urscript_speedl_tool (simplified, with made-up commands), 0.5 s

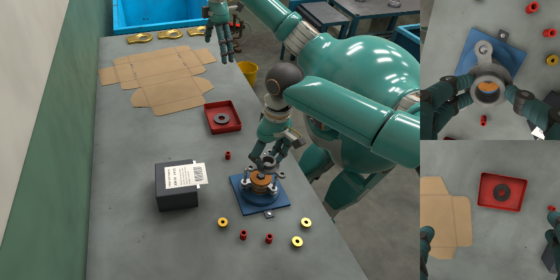R 17 443 874, 0 100 0, 41 0 -91, 126, tips 0 -75 146, 12 74 147, -12 74 147. L 139 563 503, -1 100 -1, -82 -1 -57, 32, tips 0 24 144, 12 -25 146, -12 -25 146. Base. Camera 715, -1 70 72, 100 1 0

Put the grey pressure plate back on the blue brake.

right: speedl(in_tool([0.000, 0.000, 0.000, 0.00, 0.00, 0.00]), a=5)
right: rq_move(0)
right: set_thumb([0.000, 0.000, 0.000])
right: set_index([0.000, 0.000, 0.000])
right: set_middle([0.000, 0.000, 0.000])
left: speedl(in_tool([-0.027, -0.002, 0.016, 0.00, 0.00, 0.02]), a=5)
left: rq_move(220)
left: set_thumb([0.000, 0.002, 0.001])
left: set_index([0.000, 0.000, 0.000])
left: set_middle([0.000, 0.002, -0.001])
set_base([0.000, 0.000, 0.000])
